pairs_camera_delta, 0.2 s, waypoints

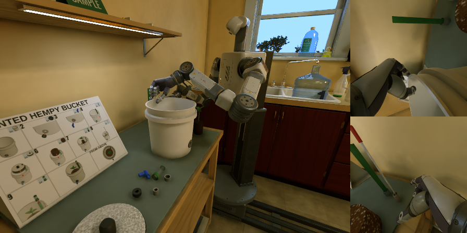R -86 -57 1226, -20 84 -50, -97 -12 19, 72, tips 15 -12 123, 16 105 124, 6 44 75, -10 40 66, -21 39 60. L -105 -81 855, -46 82 -35, 80 21 -57, 18, tips 15 -23 124, 15 -68 126, 6 -43 74, -10 -40 66, -21 -39 60. Base. Camera 456, 1 -94 -34

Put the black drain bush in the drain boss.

R: position x=+0 y=+0 z=+0 grip=-1 thumb thumb_x=+0 thumb_y=+0 thumb_z=+0 index index_x=+0 index_y=+0 index_z=+0 middle middle_x=+0 middle_y=+0 middle_z=+0 ring ring_x=+0 ring_y=+0 ring_z=+0 little little_x=+0 little_y=-1 little_z=+0 | L: position x=+0 y=+1 z=+1 rotation rx=+0.1 ry=+0.0 rz=+0.0 grip=-6 thumb thumb_x=+0 thumb_y=-4 thumb_z=+0 index index_x=+0 index_y=+6 index_z=+0 middle middle_x=+0 middle_y=+0 middle_z=+0 ring ring_x=+0 ring_y=+0 ring_z=+0 little little_x=+0 little_y=+0 little_z=+0 | base forward=+0 left=+0 turn_left=+0.0
